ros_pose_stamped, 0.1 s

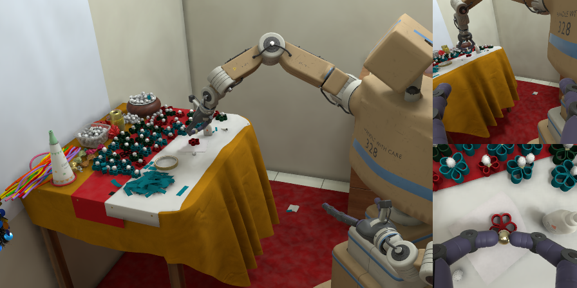R 478 -632 53, 19 -50 -85, -94 -35 0, 11, tips 0 -15 130, 0 12 130. L 304 106 131, -16 -99 -7, -98 16 -13, 126, tips 0 75 146, 0 -74 147. Camera 945 878 869, -30 -82 -49, -92 38 -8
right_pose: {position: {x: 0.4776, y: -0.6317, z: 0.0528}, orientation: {x: 0.790, y: -0.547, z: 0.229, w: 0.158}}
right_gripper: {position: 0.0106}
right_thumb: {thumb_x: 0.0000, thumb_y: -0.0150, thumb_z: 0.1296}
right_index: {index_x: 0.0000, index_y: 0.0122, index_z: 0.1302}
left_pose: {position: {x: 0.3043, y: 0.1064, z: 0.1307}, orientation: {x: 0.439, y: -0.585, z: 0.475, w: 0.490}}
left_gripper: {position: 0.1261}
left_thumb: {thumb_x: 0.0000, thumb_y: 0.0746, thumb_z: 0.1460}
left_index: {index_x: 0.0000, index_y: -0.0741, index_z: 0.1465}

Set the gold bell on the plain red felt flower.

right_pose: {position: {x: 0.4842, y: -0.6425, z: 0.0346}, orientation: {x: 0.790, y: -0.547, z: 0.229, w: 0.158}}
right_gripper: {position: 0.0000}
right_thumb: {thumb_x: 0.0000, thumb_y: -0.0130, thumb_z: 0.1287}
right_index: {index_x: 0.0000, index_y: 0.0089, index_z: 0.1283}
left_pose: {position: {x: 0.3043, y: 0.1061, z: 0.1307}, orientation: {x: 0.438, y: -0.585, z: 0.475, w: 0.490}}
